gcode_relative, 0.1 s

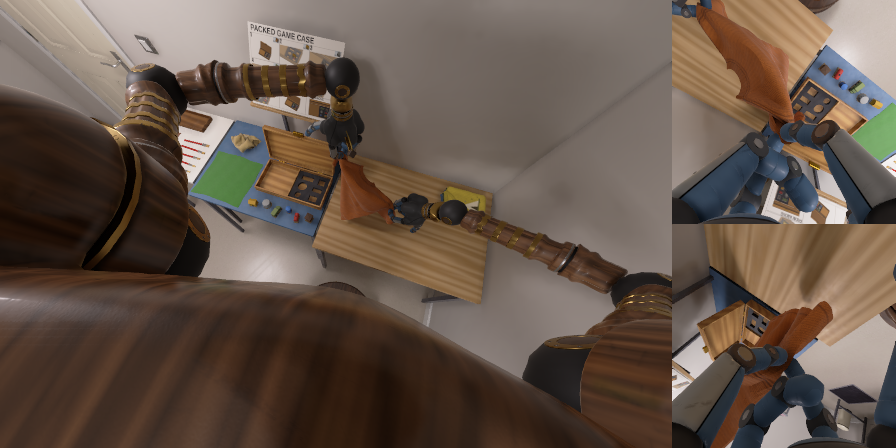R 554 -88 358, 25 55 -80, -94 34 -6, 0, tips 0 -8 177, 140 0 161, -1 12 179, 26 0 113. L 591 161 589, 7 0 -100, -97 22 -7, 1, tips 0 7 177, -26 0 114, 0 -13 179, -140 0 160. Base. Head 18 69. Camera 92 17 1232, 34 11 -93, 31 -95 0

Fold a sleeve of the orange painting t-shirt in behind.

T1 G91 G1 X-1.9 Y-7.3 Z5.7 A-0.8 B0.4 C0.6 S0.0
T2 G91 G1 X-3.5 Y-0.6 Z-2.6 A0.0 B0.0 C-3.4 S0.0
